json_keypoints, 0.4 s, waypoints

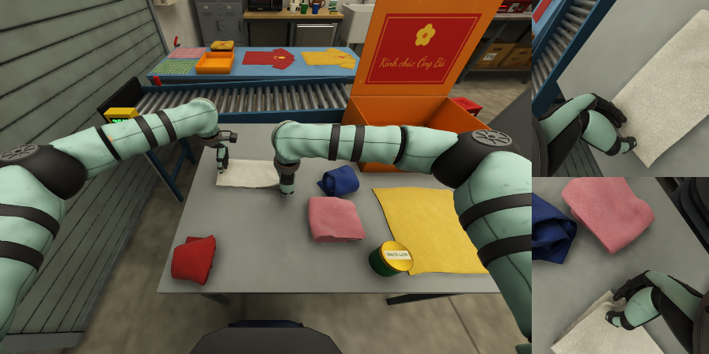R 559 -60 32, 64 2 -77, -77 1 -64, 20, tips 13 24 104, 18 56 105, 4 57 105. L 619 146 33, -44 2 -90, -90 5 44, 27, tips 13 -20 104, 17 -59 105, 3 -59 105. Base. Head 0 36. Camera 213 0 475, 64 0 -77, 0 -100 0
{"right": {"points": [482.0, -63.2, 124.3, 574.3, -60.4, 45.2, 543.9, -60.0, 19.7], "thumb": [13.2, 23.8, 104.3], "index": [17.6, 55.7, 105.2], "middle": [3.8, 56.5, 105.4]}, "left": {"points": [671.6, 143.0, 140.8, 598.3, 146.9, 43.1, 640.0, 144.8, 22.7], "thumb": [13.0, -19.6, 104.2], "index": [17.5, -58.6, 105.2], "middle": [3.2, -58.8, 105.3]}, "base": [0.0, 0.0, 0.000], "head": [0.001, 0.621]}

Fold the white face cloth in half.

{"right": {"points": [480.5, -63.8, 125.3, 574.7, -61.1, 47.8, 540.5, -60.6, 19.1], "thumb": [12.2, 18.9, 104.3], "index": [16.8, 61.2, 105.5], "middle": [3.5, 57.5, 104.2]}, "left": {"points": [672.0, 143.3, 142.1, 598.5, 147.2, 44.4, 640.6, 145.1, 23.9], "thumb": [12.9, -19.7, 104.2], "index": [17.4, -59.0, 105.2], "middle": [3.3, -58.7, 105.4]}, "base": [-0.1, 0.0, 0.000]}
